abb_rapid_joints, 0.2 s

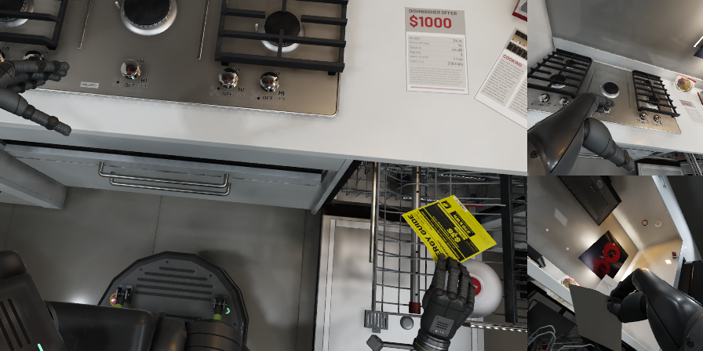R joints -21 20 77 98 -47 51 93, 240 -648 939, 93 -22 -30, 31 2 95, 0, tips 16 41 124, 21 52 126, 5 50 125, -13 48 122, -27 49 110. L joints 106 41 -52 124 80 -90 122, 415 46 1178, 13 -75 -64, -94 -31 16, 96, tips 15 12 123, 21 -106 124, 4 -106 125, -13 -107 122, -28 -104 102. Torso joints 219. Camera 149 -297 1836, 25 2 -97, 10 -100 1
T_ROB_R: MoveAbsJ [-20.7,19.6,77.0,98.5,-46.7,51.4,92.8], vmax, fine, tool0;
T_ROB_R: g_MoveTo 0.0;
T_ROB_R: Set_thumb [15.7,40.7,123.9];
T_ROB_R: Set_index [21.1,52.3,125.8];
T_ROB_R: Set_middle [4.5,50.1,125.3];
T_ROB_R: Set_ring [-12.9,47.6,121.7];
T_ROB_R: Set_little [-27.1,48.6,109.7];
T_ROB_L: MoveAbsJ [105.9,41.4,-52.2,124.4,79.7,-89.7,121.6], vmax, fine, tool0;
T_ROB_L: g_MoveTo 96.0;
T_ROB_L: Set_thumb [15.0,12.0,123.1];
T_ROB_L: Set_index [21.1,-105.6,124.2];
T_ROB_L: Set_middle [4.0,-106.2,125.3];
T_ROB_L: Set_ring [-12.6,-106.9,121.5];
T_ROB_L: Set_little [-28.2,-104.3,102.2];
Set_torso [218.9];

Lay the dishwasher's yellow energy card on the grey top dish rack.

T_ROB_R: MoveAbsJ [-17.9,23.6,76.1,84.3,-41.9,65.8,85.3], vmax, fine, tool0;
T_ROB_R: Set_thumb [17.1,56.2,117.8];
T_ROB_R: Set_index [20.1,41.5,121.5];
T_ROB_R: Set_middle [4.7,46.0,123.3];
T_ROB_R: Set_ring [-12.2,46.6,121.4];
T_ROB_R: Set_little [-27.0,48.6,109.7];
